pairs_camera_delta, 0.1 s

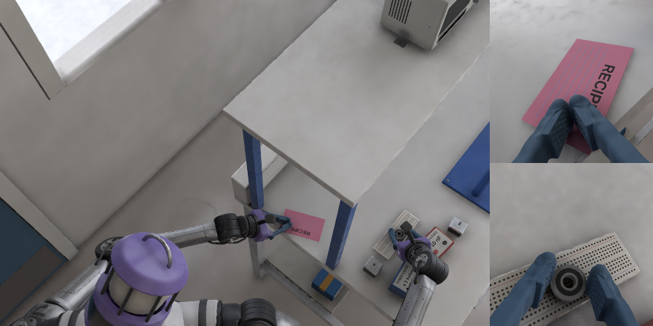R 458 206 1588, -10 -31 94, 98 -20 4, 30. L 126 184 1636, 84 0 54, 31 83 -47, 0. Camera 1549, -6 -48 -88

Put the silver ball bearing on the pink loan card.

R: position x=+0 y=-3 z=-5 grip=-10 | L: position x=+0 y=+0 z=+0 grip=+1
